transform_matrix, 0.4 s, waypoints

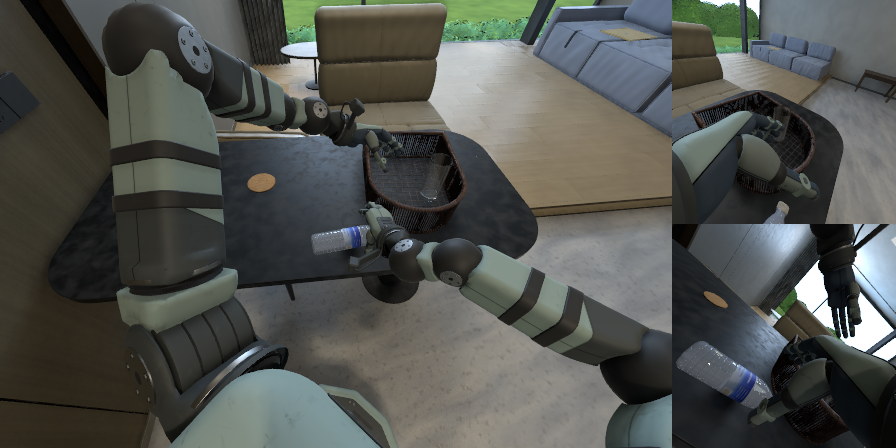R 446 229 148, 17 39 -91, 68 62 39, 81, tips 13 -10 103, 18 89 104, 3 90 105, -11 90 102. L 571 255 271, 7 -82 -57, -98 -17 12, 81, tips 13 8 104, 17 -87 105, 3 -87 105, -11 -87 103. Camera 114 50 629, 49 40 -78, 63 -78 0
right matrix: -0.718 0.676 0.169 0.446 0.678 0.623 0.389 0.229 0.158 0.393 -0.906 0.148; gripper: 0.081; thumb: 0.013 -0.010 0.103; index: 0.018 0.089 0.104; middle: 0.003 0.090 0.105; ring: -0.011 0.090 0.102
left matrix: 0.193 -0.979 0.072 0.571 -0.546 -0.168 -0.821 0.255 0.816 0.119 -0.566 0.271; gripper: 0.081; thumb: 0.013 0.008 0.104; index: 0.017 -0.087 0.105; middle: 0.003 -0.087 0.105; ring: -0.011 -0.087 0.103

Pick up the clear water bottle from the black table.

right matrix: -0.784 0.592 0.189 0.442 0.621 0.733 0.278 0.296 0.026 0.335 -0.942 0.107
left matrix: 0.126 -0.992 0.002 0.632 -0.510 -0.066 -0.858 0.194 0.851 0.108 -0.514 0.354; thumb: 0.013 0.009 0.104; middle: 0.003 -0.086 0.105; ring: -0.011 -0.087 0.102
